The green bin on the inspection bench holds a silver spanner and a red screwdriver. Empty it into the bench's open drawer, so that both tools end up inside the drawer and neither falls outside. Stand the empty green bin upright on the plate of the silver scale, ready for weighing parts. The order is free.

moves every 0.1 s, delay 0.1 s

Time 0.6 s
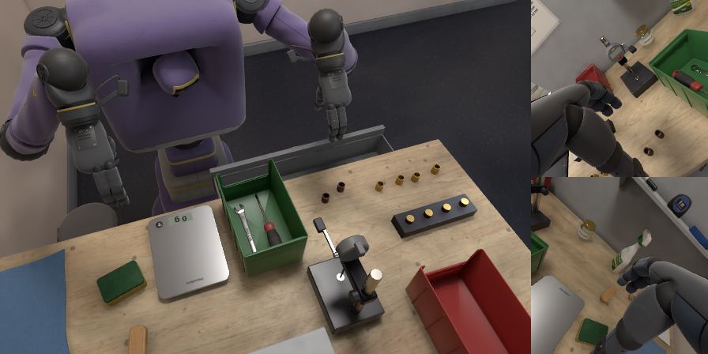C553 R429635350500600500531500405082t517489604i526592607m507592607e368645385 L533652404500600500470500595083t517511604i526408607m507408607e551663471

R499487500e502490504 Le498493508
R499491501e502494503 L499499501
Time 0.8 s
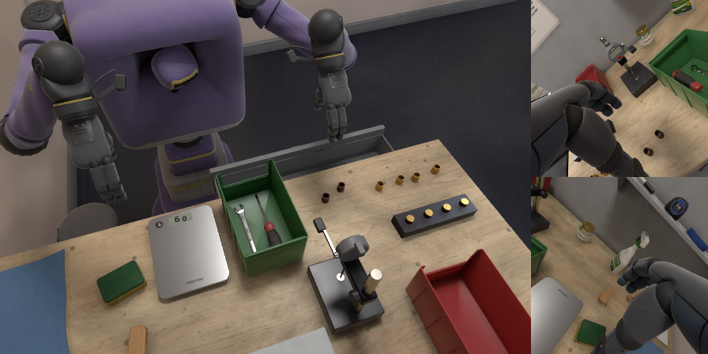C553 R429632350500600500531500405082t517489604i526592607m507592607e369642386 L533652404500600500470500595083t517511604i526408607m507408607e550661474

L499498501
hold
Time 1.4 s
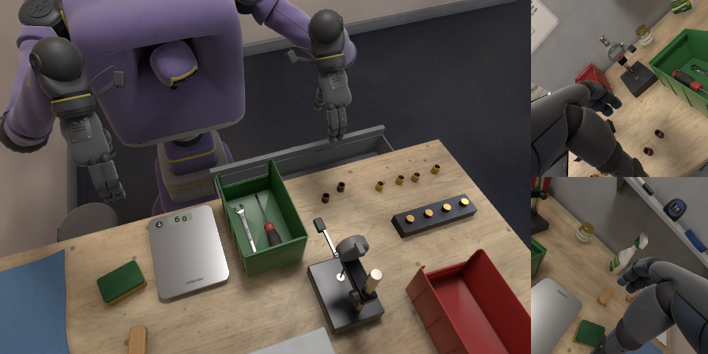C553 R429631350500600500531500405082t517489604i526592607m507592607e369640386 L533652404500600500470500595083t517511604i526408607m507408607e550660475

R499499501 L492501490501509499500t500489501i500512500m500512500e504491497
L490502485501513500500i500512500m500512500e503489495
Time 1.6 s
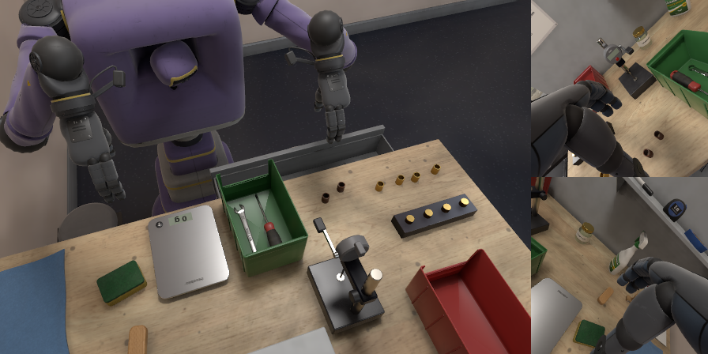C553 R429631350500600500531500405082t517489604i526592607m507592607e370640386 L532653402501600500475500597083t517509605i526410607m507410607e550659475

L488503481501516500500t500487500i500512500m500512500e501490492
L488505480501517499500t500488500i500512500m500512500e497494487
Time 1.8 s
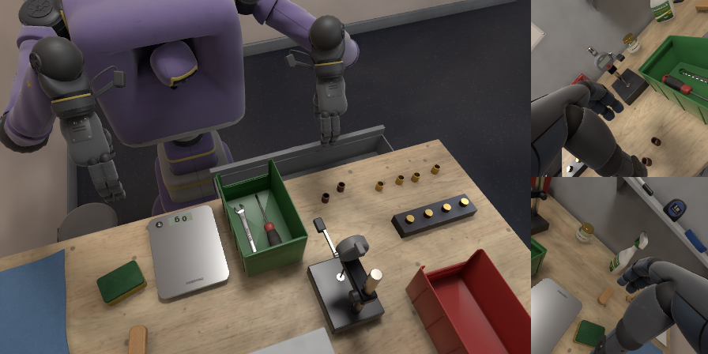C553 R429631350500600500531500405082t517489604i526592607m507592607e369640386 L529654397501600502489499599064t517499605i526420607m507420607e551656473

L487505480501518499500t500496500i500502500m500501500
L487504480501518499500t500487500i500509499m500505500
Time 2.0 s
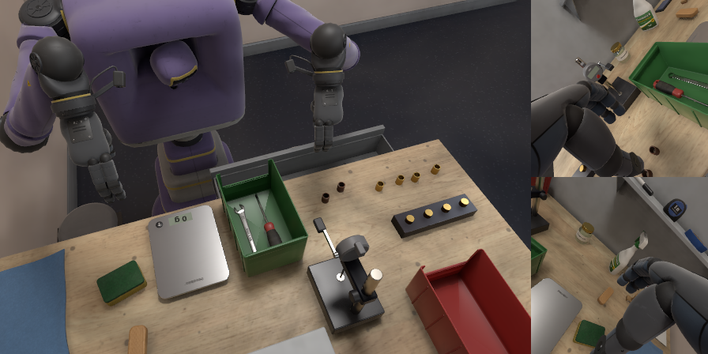C553 R429631350500600500531500405082t517489604i526592607m507592607e369640386 L528655393502600502499498600053t517494606i526426607m507426607e551655472

L487504480502518499500t500497500i500502500m500501500
L487505481502518499500t500486499i500510499m500506499
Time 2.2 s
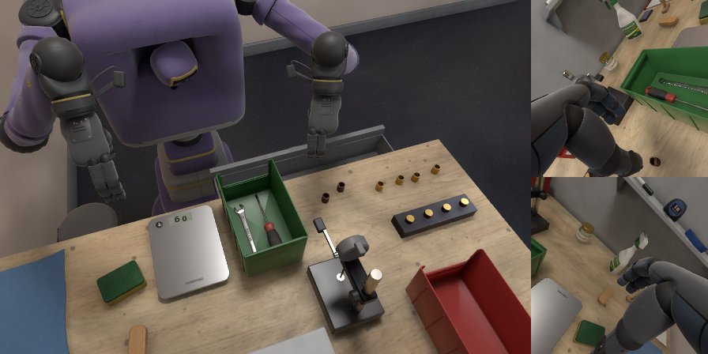C553 R429631350500600500531500405082t517489604i526592607m507592607e369640386 L525656389503600503513496599048t517490606i526427607m507427607e549655468

L488506482501518499500t500501500i500503500m500503500
L488506483501518500500t500492499i500507499m500504500
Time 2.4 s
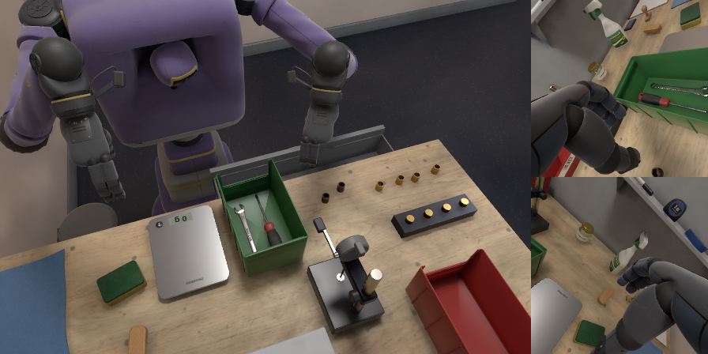C553 R429631350500600500531500405082t517489604i526592607m507592607e369640386 L522658383505600504530494595038t517484605i526431606m507431606e545654462

L489505484501518500500t500505500i500500501m500500501
L490505484501518499500i500499500m500499500
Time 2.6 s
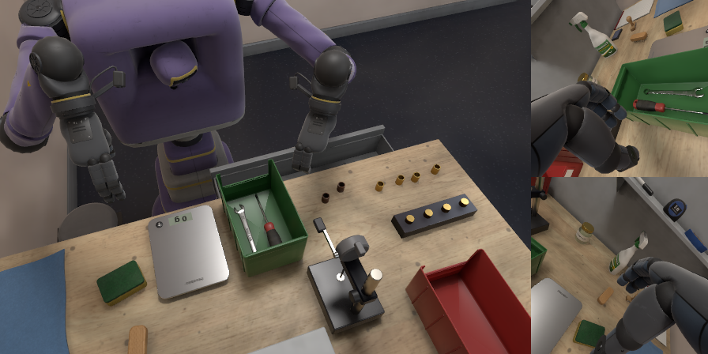C553 R429631350500600500531500405082t517489604i526592607m507592607e369640386 L520659380505600505540494592036t517484605i526432606m507432606e544654460

L490506485501518499500
L490507487502518499500
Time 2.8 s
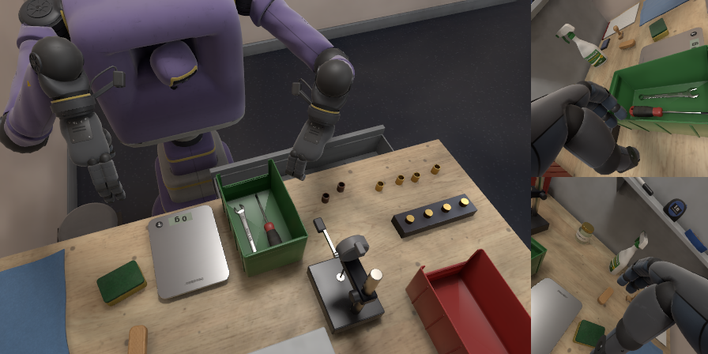C553 R429631350500600500531500405082t517489604i526592607m507592607e369640386 L518661376506600505552492585040t517487605i526431607m507431607e542653456

L491506489502518499500
L492507490501518499500
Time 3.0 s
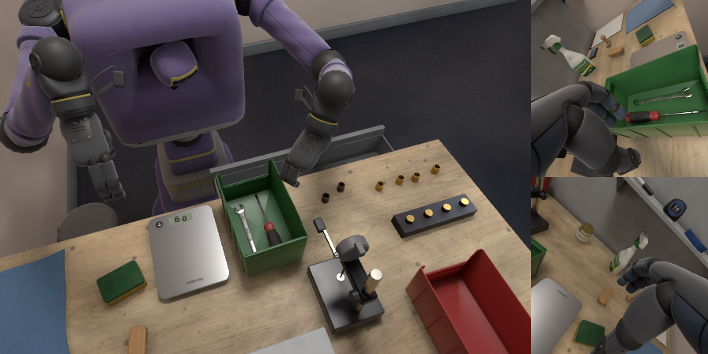C553 R429631350500600500531500405082t517489604i526592607m507592607e369640386 L516663373508599506566490574042t517489605i526431606m507431606e538651450

L493507491501518499500
L494508492501518499500
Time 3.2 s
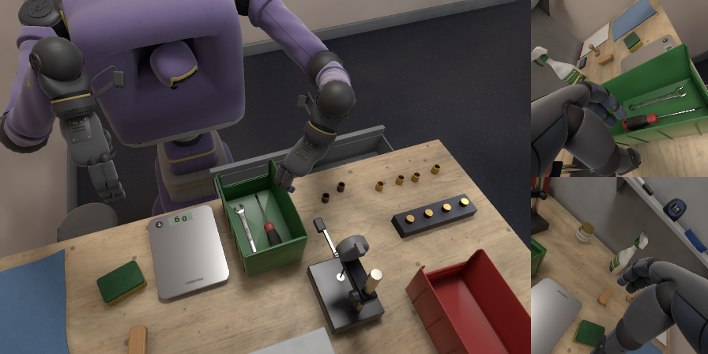C553 R429631350500600500531500405082t517489604i526592607m507592607e369640386 L515664371509599505573489567043t517489605i526431606m507431606e536650449

L495508494501518499500
L496508496502517499500
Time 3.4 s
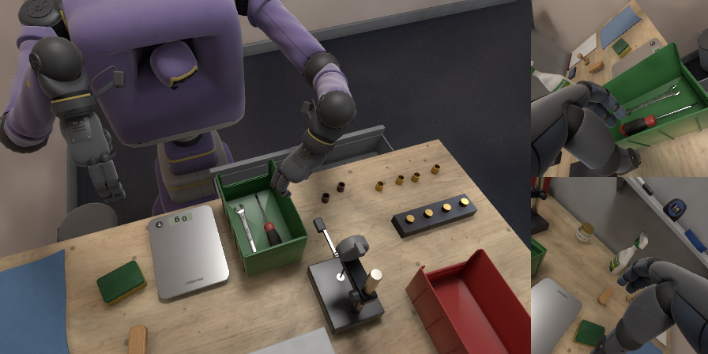C553 R429631350500600500531500405082t517489604i526592607m507592607e369640386 L514667369511599505582488556043t517489605i526431606m507431606e534649445

L497508498502516499500
L498506499501514499500
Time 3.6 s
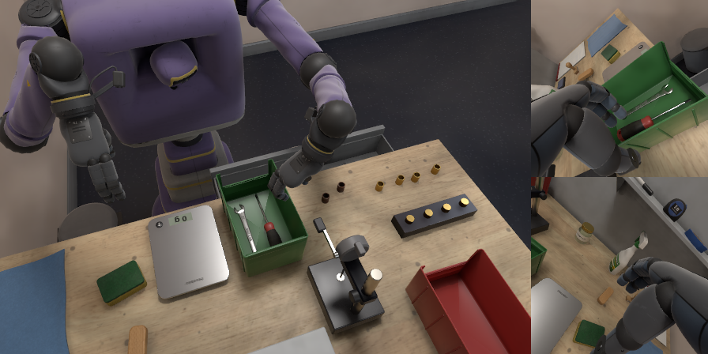C553 R429631350500600500531500405082t517489604i526592607m507592607e369640386 L513669368512599505588487545043t517489605i526431606m507431606e531647442

L498505500501511499500
L499502501500506500500
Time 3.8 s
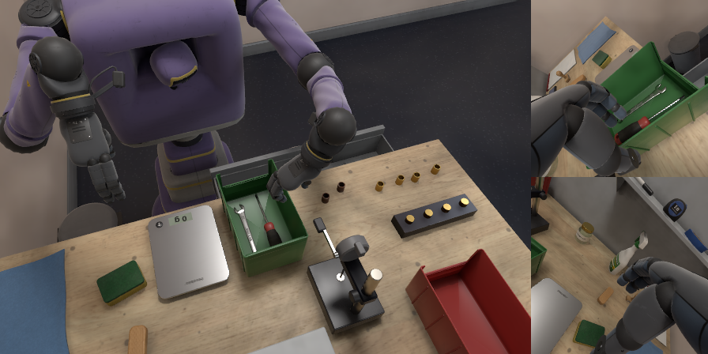C553 R429631350500600500531500405082t517489604i526592607m507592607e369640386 L513670367513599505592486535043t517489605i526431606m507431606e529645440

hold
hold
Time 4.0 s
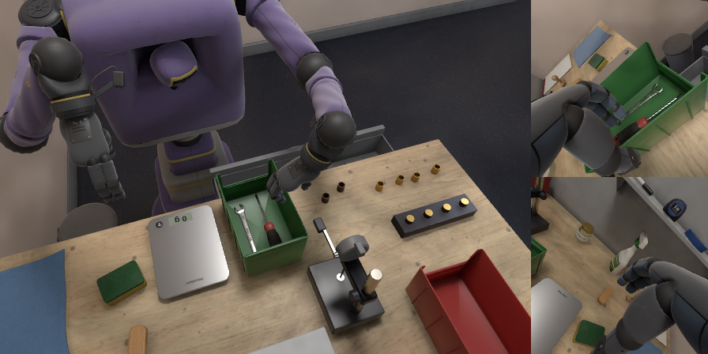C553 R429631350500600500531500405082t517489604i526592607m507592607e369640386 L513671367513599504594486532043t517489605i526431606m507431606e528645440

hold
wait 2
L499498503
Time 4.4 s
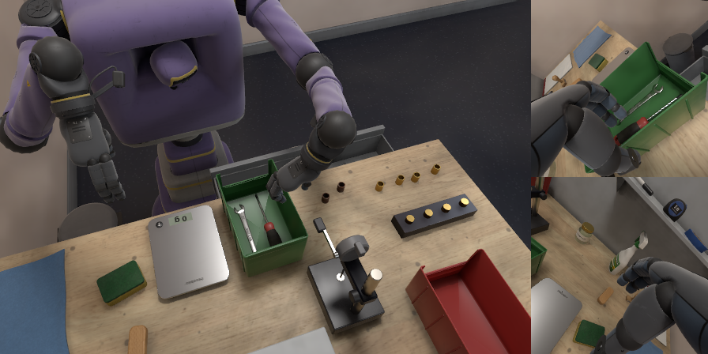C553 R429631350500600500531500405082t517489604i526592607m507592607e369640386 L513671367513599504594486532043t517489605i526431606m507431606e528645440

hold
L499498502
